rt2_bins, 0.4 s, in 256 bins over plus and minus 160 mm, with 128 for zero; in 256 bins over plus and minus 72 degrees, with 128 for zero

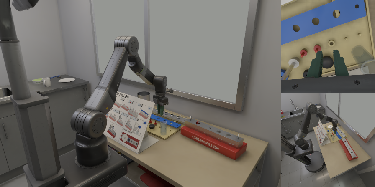R 632 78 112, 0 0 -100, -19 -98 0, 20. Base. Camera -298 -728 665, 65 70 -32, 73 -69 -2

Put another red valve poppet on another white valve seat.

0 121 153 94 127 128 127 209 128 128 128
